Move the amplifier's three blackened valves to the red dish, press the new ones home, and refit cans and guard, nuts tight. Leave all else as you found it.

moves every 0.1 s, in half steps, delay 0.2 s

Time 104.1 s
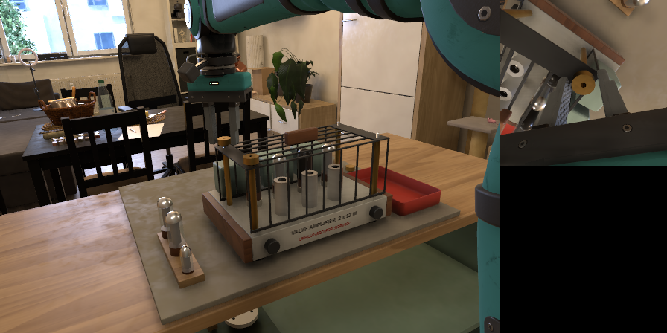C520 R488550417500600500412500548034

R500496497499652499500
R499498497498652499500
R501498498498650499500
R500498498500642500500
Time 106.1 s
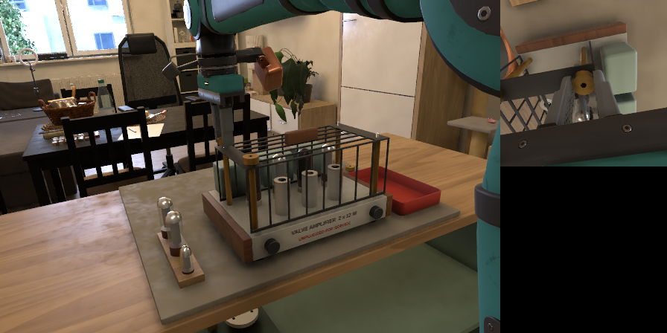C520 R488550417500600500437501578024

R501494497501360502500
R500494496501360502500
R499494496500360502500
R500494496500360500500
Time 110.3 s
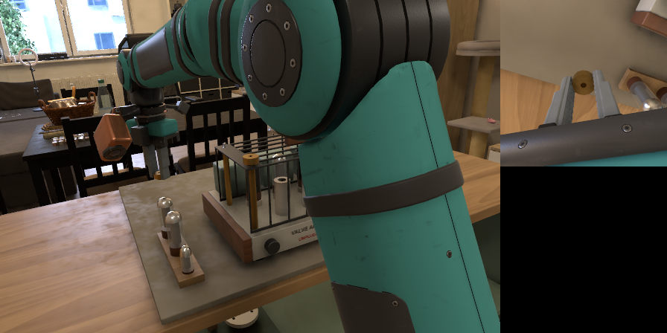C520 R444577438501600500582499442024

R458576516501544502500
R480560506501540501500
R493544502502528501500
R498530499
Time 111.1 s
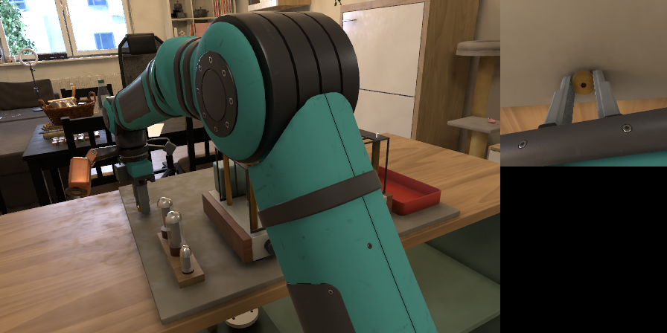C520 R433597443500600500556500417024

hold
R501498498500500500514
hold
hold
hold
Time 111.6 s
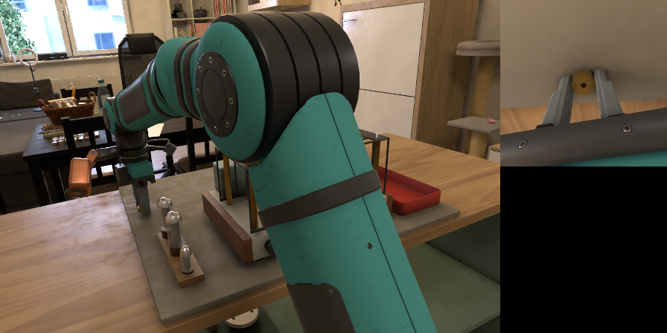C520 R433597443500600500556500417038

R499492497500502500500
R499470497500508500500
R503442495500516500500
R519410482500528500500
R540392467500536500500
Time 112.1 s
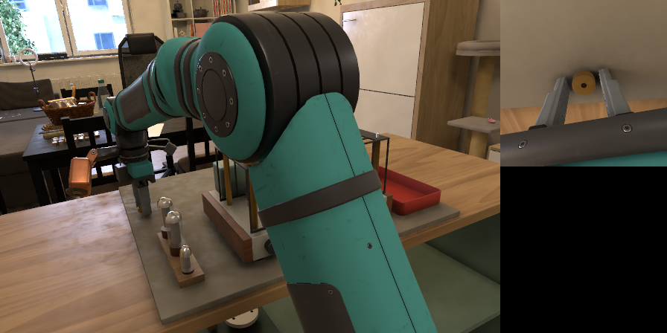C520 R433595443500600500555500416038

R562388450500542500500
R578394437500546500500
R589406428500546500500
R593416422501546498500
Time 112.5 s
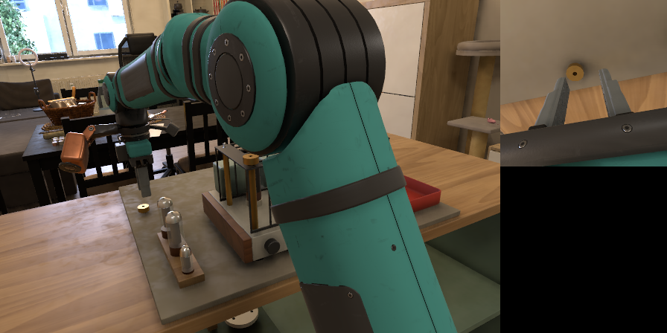C520 R440579438500600500538500407038

R597420420501546498500
R599422418500546498500
R600422419500546500500
R600422417500546500500
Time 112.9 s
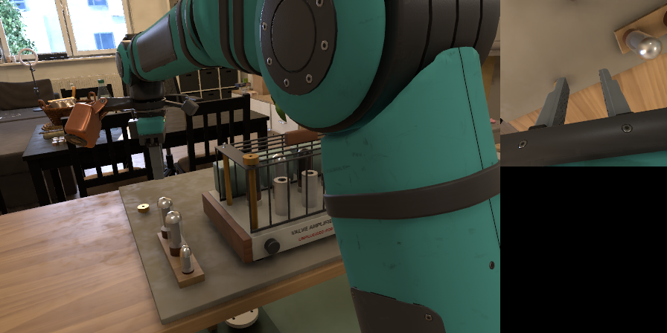C520 R454566426500600500513500401038

R601420419500546500500
R600422419500546500500
R601422418500546500500
R600424417500546500500
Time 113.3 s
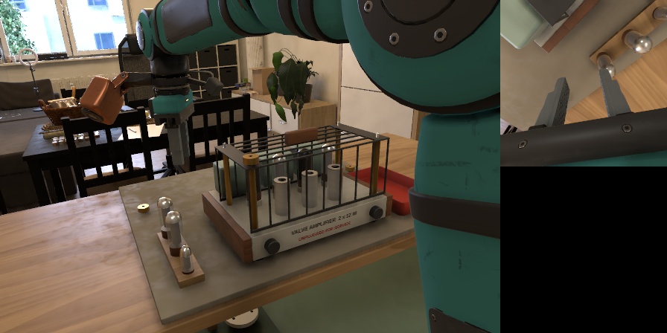C520 R470554414500600500487500401038

R602428416500544498500
R603438416499544498500
R601468419499546498500
R592502425500546500500
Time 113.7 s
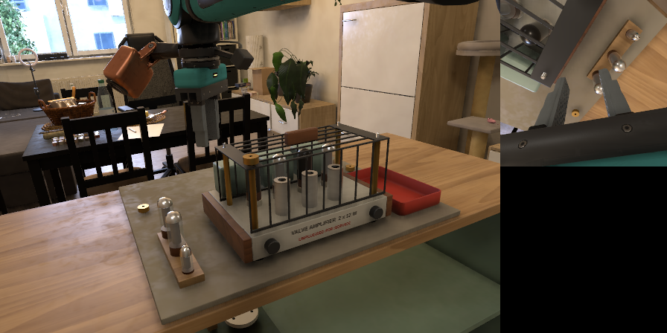C520 R486542401499600501463500407038

R568536445500546500500
R540554465499544498500
R517556486499532498500
R505546494499528498500
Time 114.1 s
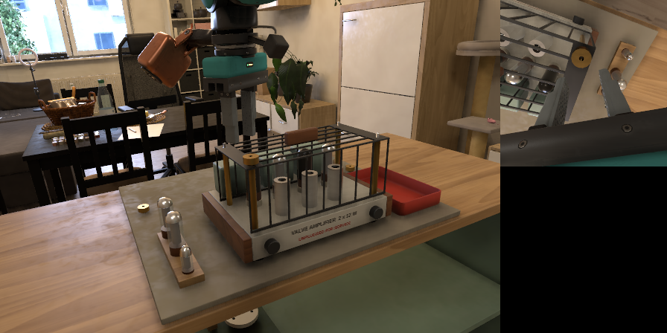C520 R500543390499600501440500420038

R502528496500554500500
R502512496500594500500
R500502497500628500500
R501498498501642498500
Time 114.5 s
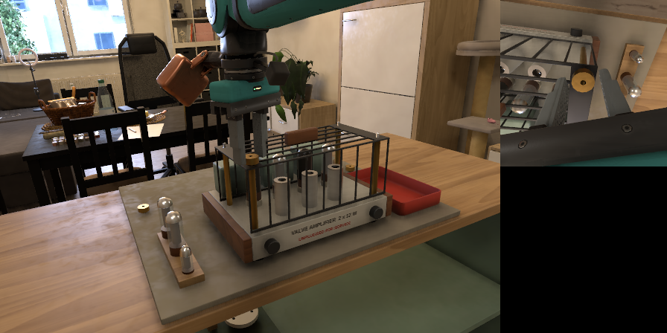C520 R501550389500600500423500436038

R501498498501648498500
R500498498502650499500
R500498498502650500500
R500498498502650500500
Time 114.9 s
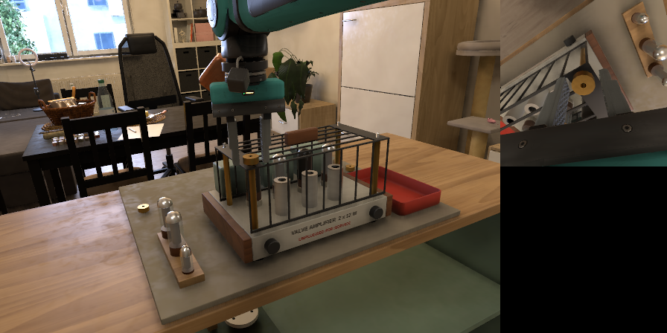C520 R501551389500600499400500507038

R501496497500650500500
R501496497500650500500
R500498497499650499500
R499498497498642499500
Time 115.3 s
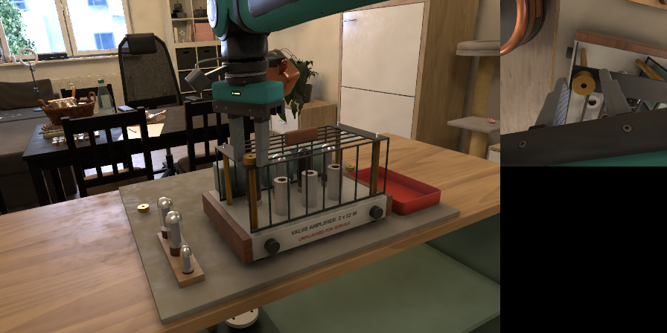C520 R501551389500600500438500579038

R501498498498604499500
hold
R502498498500522500500
R500498498
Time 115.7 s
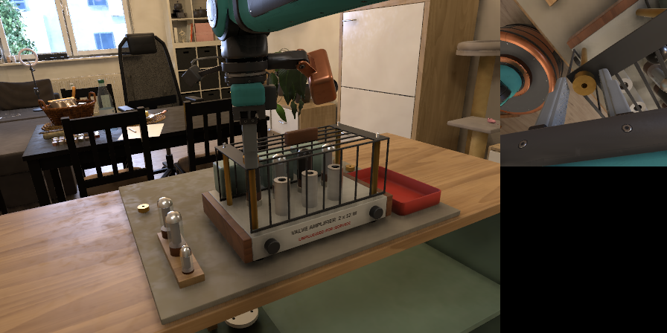C520 R501551389500600500505500600038

hold
hold
hold
R502498498500500500474
hold
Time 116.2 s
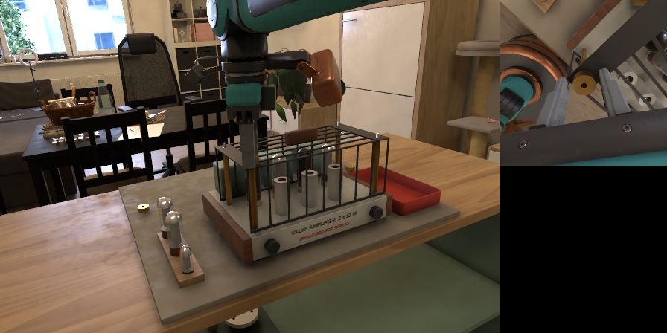C520 R501551389500600500510500599038

hold
hold
R502498496500476500500
R502498496500432500500
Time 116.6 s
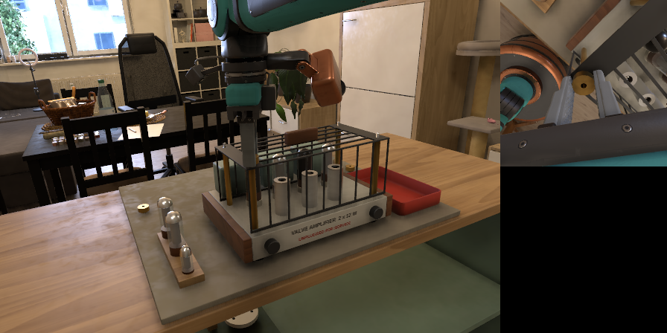C520 R501551390500600500510500599025

R500498498500388500500
R500498498500362500500
R498498498500352500500
R499498497500350500500
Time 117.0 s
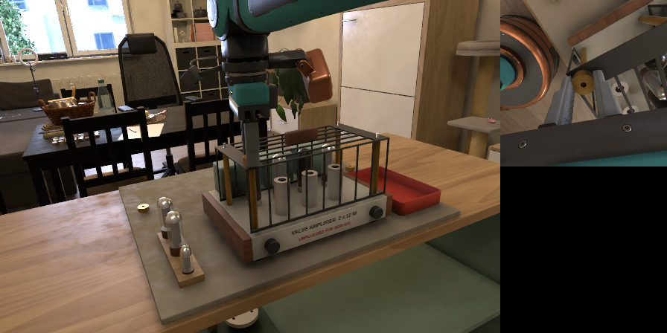C520 R501551390500600500464500593024

R499498497500350500500
R499498496501350501500
R500498496501350502500
R500498496501350502500
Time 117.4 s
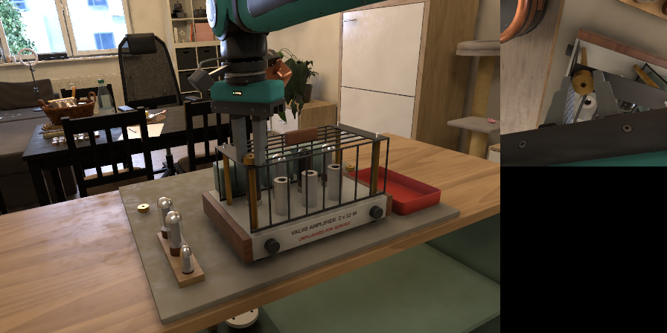C520 R501551390501600500407501536024

R499498496500350502500
R500498496500350502500
R499498496499350502500
R500498496499350502500
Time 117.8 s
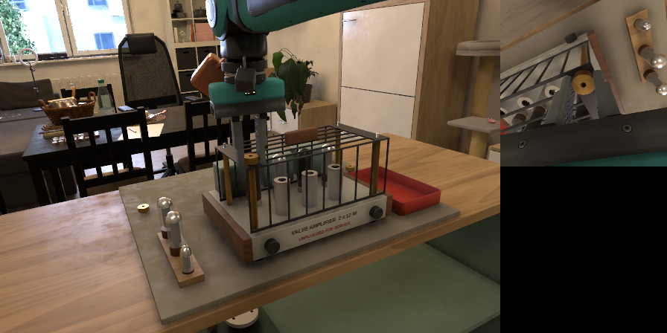C520 R501551390500600501410501455024

R501498496499350502500
R500498497498350501500
R500498496498350501500
R501498496498350501500
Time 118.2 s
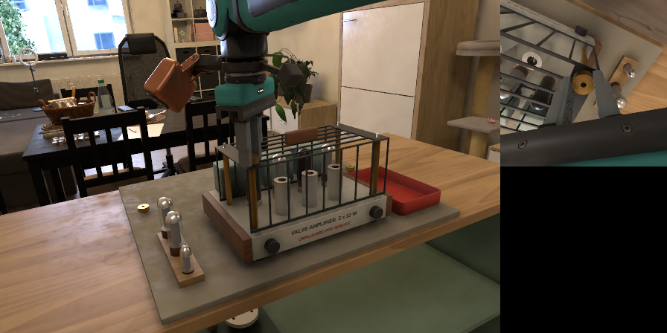C520 R501551390500600501473501404024

R500498496498350500500
R501498496498350500500
R501498498498350499500
R499498497498350499500
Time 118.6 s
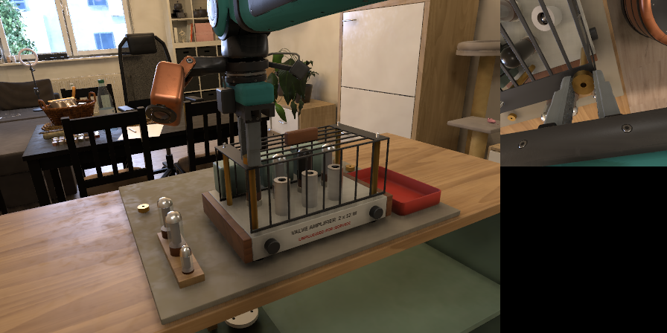C520 R501551390499600500552501415024

R500498497499350499500
R501498497499350498500
R501498497499374498500
R500498498500418498500
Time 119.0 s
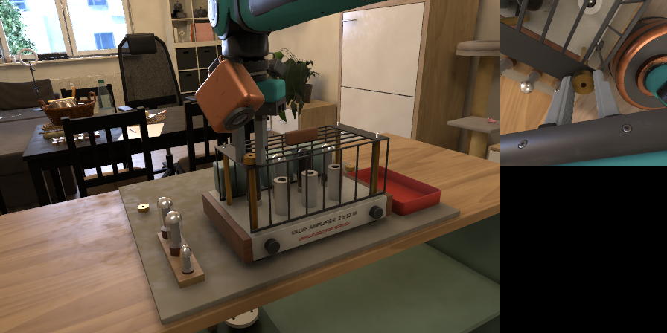C520 R501550389499600500598501481024

hold
hold
hold
hold
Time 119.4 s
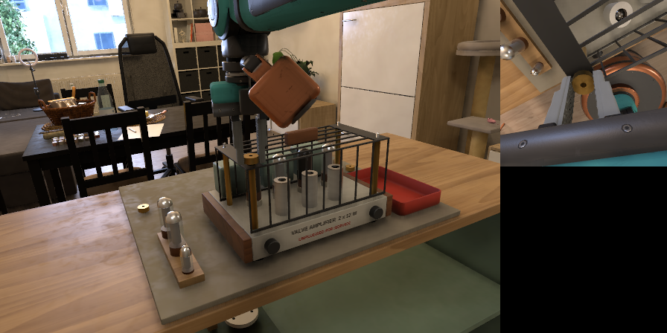C520 R501550389500600499599500517024

R500498498500548500510
R500498498500594500500
R500498498500632498500
R500496498500646498500
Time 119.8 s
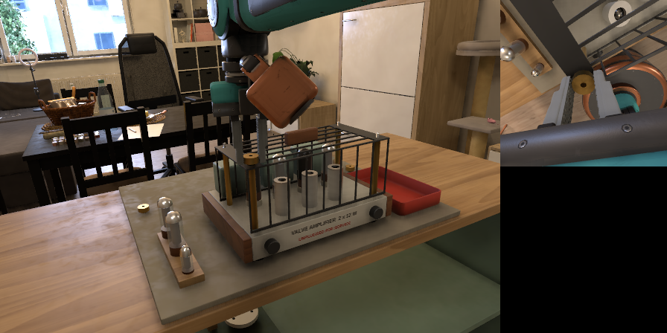C520 R501551390500600499600500498034

R502496498500650500500
R501498497501652502500
R502498496501652502500
R500498497500652500500
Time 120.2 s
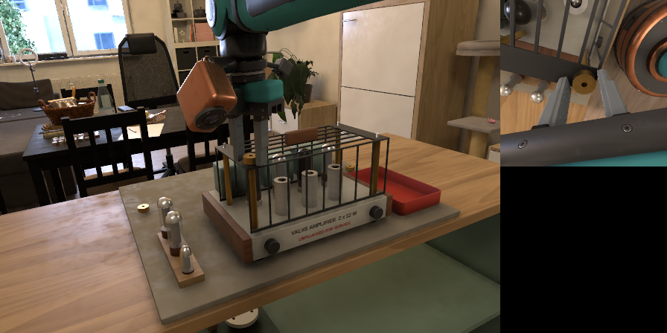C520 R501550390500600500568500426034

R499498497500650500500
R501498498500650500500
R500498498502650500500
R502496498502652500500
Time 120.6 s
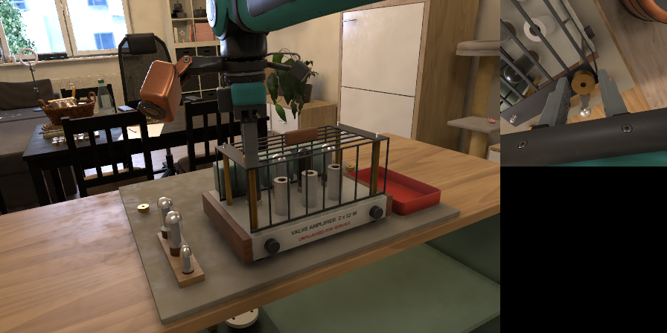C520 R501551390500600499491499400034

R501496497502652499500
R501498497502652499500
R500498497501650499500
R500498497501650498500
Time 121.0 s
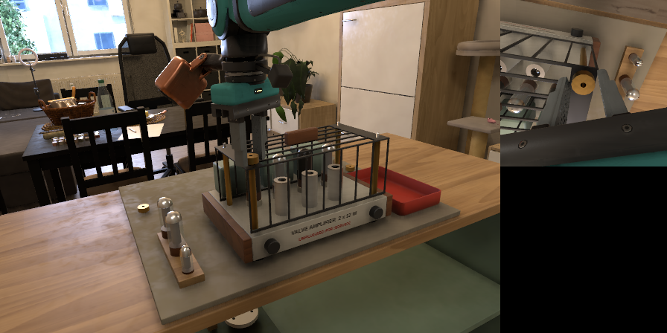C520 R501550390500600500420500441034

R501498498502650501500
R500498498502652500500
R500498498502652500500
R500496498500650500500
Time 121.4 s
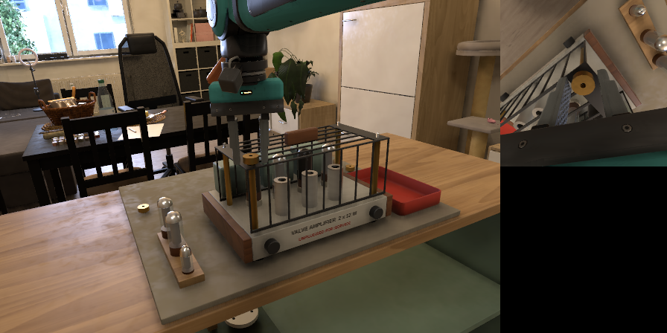C520 R501551390500600500402500520034

R501498497499650498500
R500498497499650498500
R500498497499652499500
R499498497500652500500
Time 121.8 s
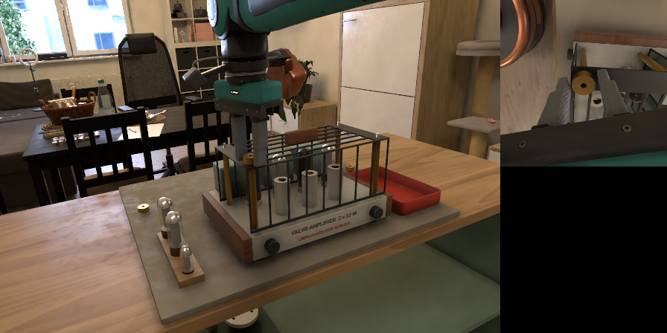C520 R501551389500600500449500586034

R501496498500652500500
R502498498500642500500
R502498498500604498500
hold
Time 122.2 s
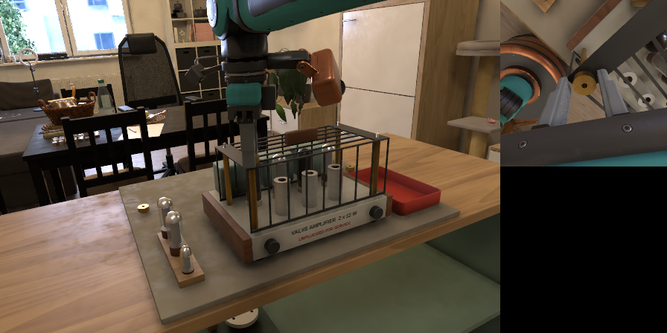C520 R501550389500600500529500596034

hold
R499496498498506501500
hold
hold
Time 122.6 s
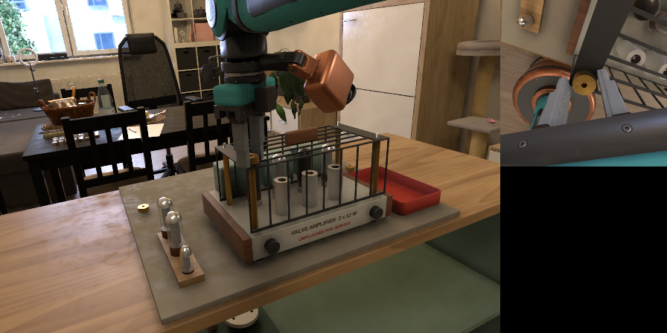C520 R501551389501600500552500585034

R501498497500500500500
hold
R501498497500476500478
R501498497500430500500
R501498497500388500500
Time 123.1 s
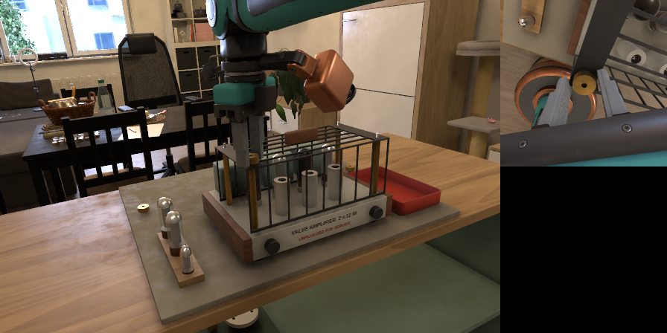C520 R501550389500600500552500585031

R501498497500362500500
R501498498500352500500
R502498496500350500500
R501498496500348500500
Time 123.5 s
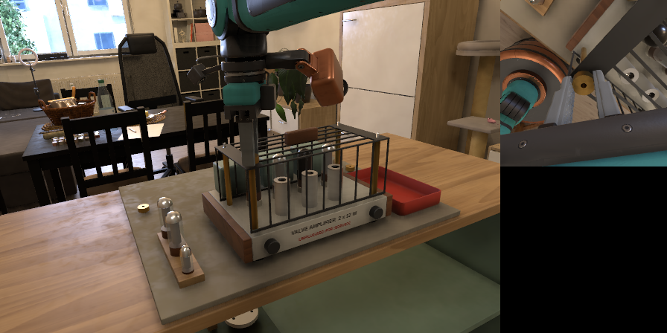C520 R501550390500600500497500600024

R501498498500348500500
R501498498500348500500
R500498497500350500500
R501498497500350500500
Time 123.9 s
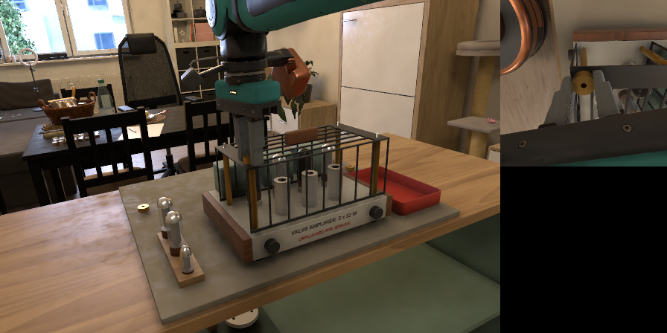C520 R501550389500600500424500565024

R501498497500350500500
R500498498500348500500
R500498498500348500500
R500498498500348500500
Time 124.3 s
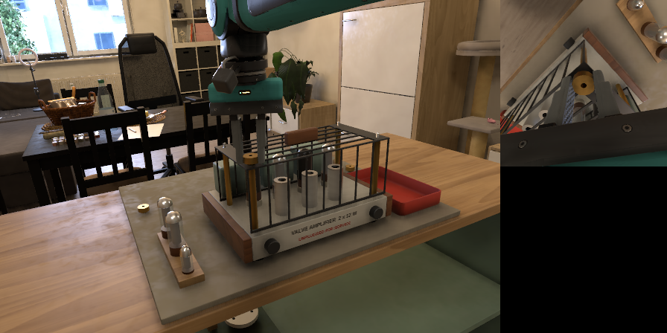C520 R501550389500600500401500487024

R499498497500350500500
R500498497500350500500
R500498497500350500500
R499498498500348500500
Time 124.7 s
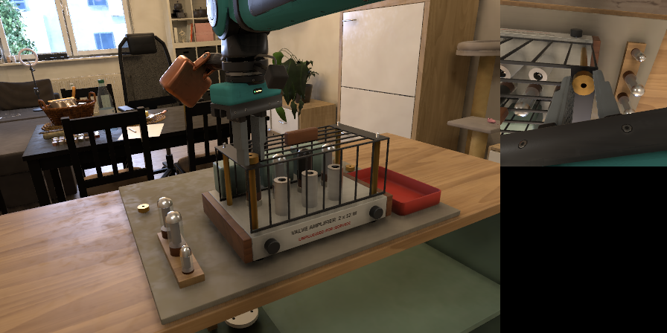C520 R501550390500600501443500418024

R499498498500348500500
R500498496500348500500
R499498496500350500500
R499498496500350500500
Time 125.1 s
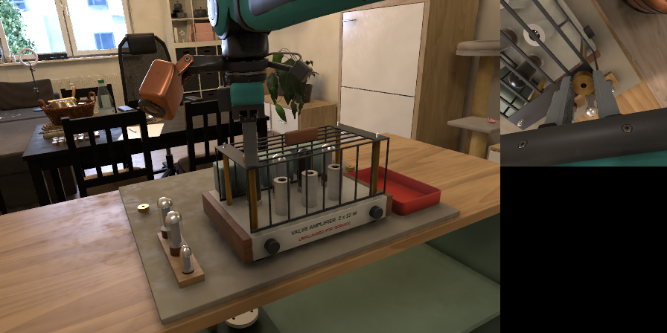C520 R501550390500600500523500403024

R499498497498348499500
R500498497499348499500
R499498496500348500500
R500498496500374500500
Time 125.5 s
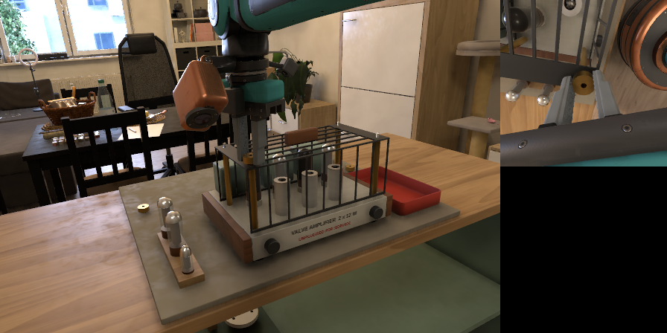C520 R501550390500600500588500452024

R499498496500418498500
R500498496
hold
hold
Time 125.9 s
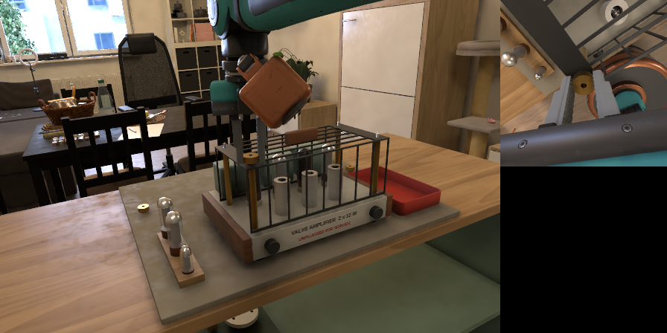C520 R501550390500600500599500514024

hold
R501498496500548500510
R501498496500594500500
R501498496500632500500
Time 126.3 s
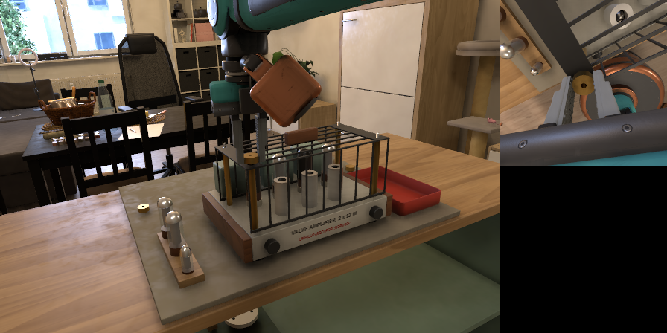C520 R501550390500600500599500517024

R500498498500646498500
R502498498500650500500
R501498497500652500500
R500496497501652502500
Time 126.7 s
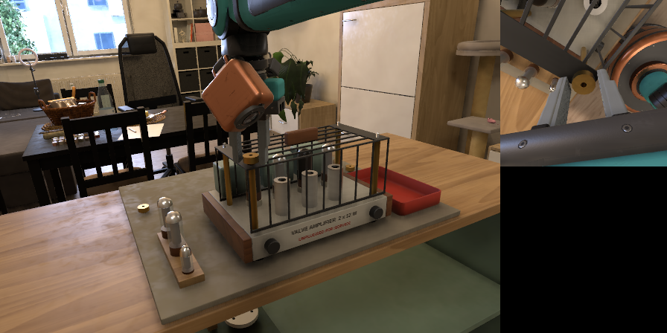C520 R501550389500600500587500451034

R500496497500652500500
R501498498500650500500
R501498498500650500500
R500498498502650500500
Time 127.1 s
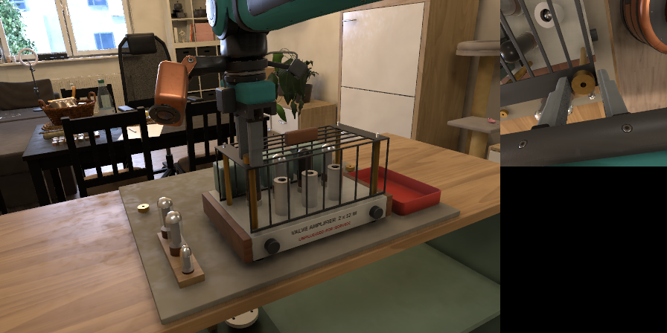C520 R501550389500600500521499402034

R502498496502652500500
R501498497502652499500
R501498497502652499500
R500498497503650500500
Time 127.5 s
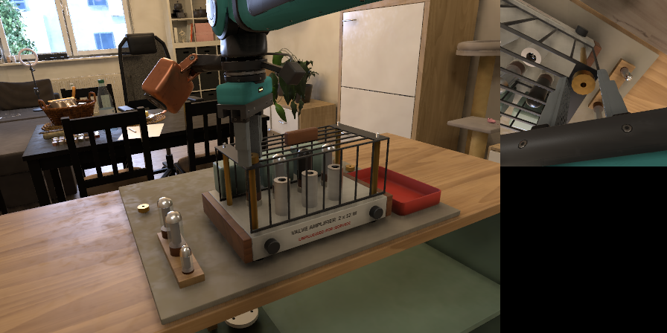C520 R501550389500600499442500419034

R500498497503650500500
R501496498502650501500
R500496498500652500500
R500498498500652500500
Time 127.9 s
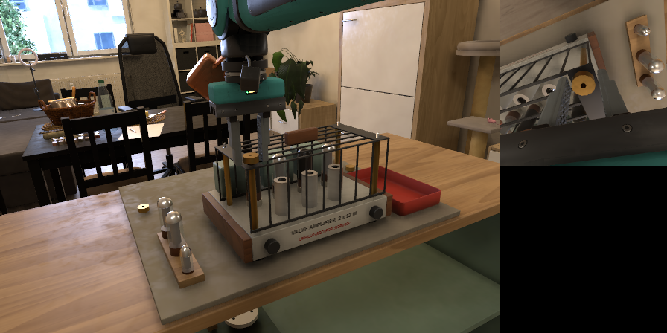C520 R501550389500600500401500488034

R500498498500652498500
R501498497499650498500
R500498497500650500500
R501498499500650500500
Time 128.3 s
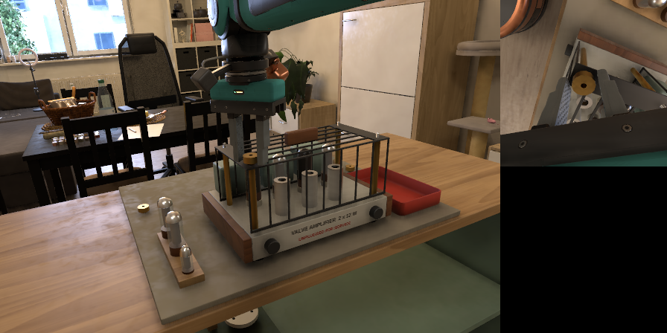C520 R501550389500600500425500566034

R501498498501650498500
R501498498499650497500
R500498498498644500500
R500496498500606500500
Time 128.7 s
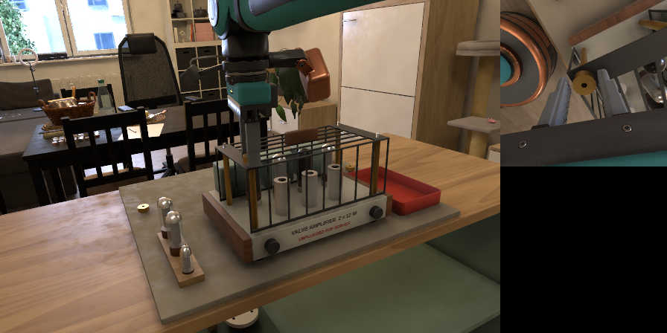C520 R501550390500600500498500600034

R501496498500560500500
hold
R501498497
hold
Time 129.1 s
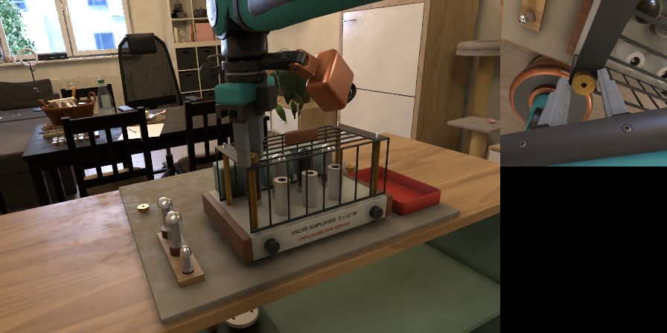C520 R501550389500600500552500586034

hold
R501498497500456500478
R501498497500414500500
R499498498500378500500
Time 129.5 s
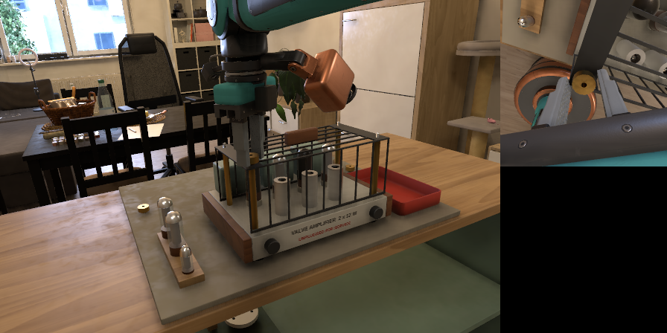C520 R501550389500600500549500587026

R499498498500364500500
R500498498500360500500
R500498498500360500500
R500498498500360500500
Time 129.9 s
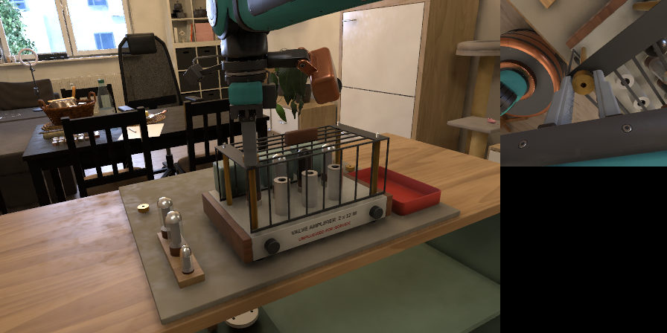C520 R501550390500600500482500598025

R499498497500360500500
R499498497500360500500
R500498497500360500500
R500498497500360500500
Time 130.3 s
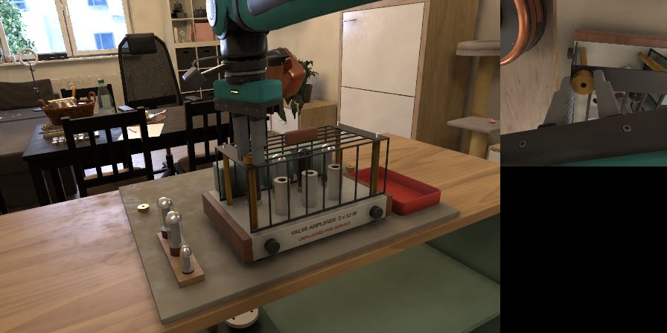C520 R501550390500600500418500558025

R500498496500360500500
R499498496500360500500
R500498496500360500500
R501498496500360500500
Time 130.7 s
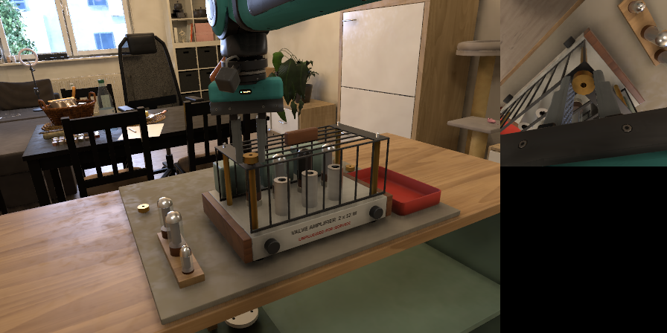C520 R501550390500600500401500484025

R500498496499360502500
R499498497499358502500
R500498497500358500500
R500498497500360500500
